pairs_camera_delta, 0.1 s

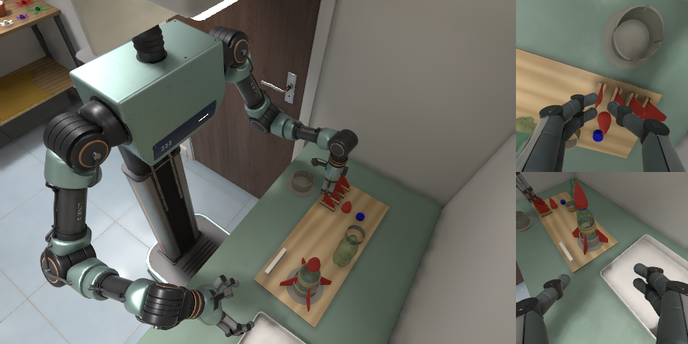R -46 336 804, 61 31 73, 30 76 -58, 90, tips 0 -54 145, 12 53 147, -12 53 147. L 259 59 1169, -3 63 78, 39 -71 58, 13, tips 0 16 145, 12 -14 146, -12 -14 146. Base. Camera 1060, 3 -62 -79

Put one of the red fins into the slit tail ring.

R: position x=+0 y=+0 z=+0 rotation rx=+0.1 ry=+0.0 rz=+0.0 grip=+1 thumb thumb_x=+0 thumb_y=+0 thumb_z=+0 index index_x=+0 index_y=+0 index_z=+0 middle middle_x=+0 middle_y=+0 middle_z=+0 | L: position x=+6 y=+6 z=-4 rotation rx=+0.4 ry=+7.9 rz=+10.1 grip=-2 thumb thumb_x=+0 thumb_y=-2 thumb_z=+0 index index_x=+0 index_y=+1 index_z=+0 middle middle_x=+0 middle_y=+1 middle_z=+0 | base forward=+0 left=+0 turn_left=+0.0
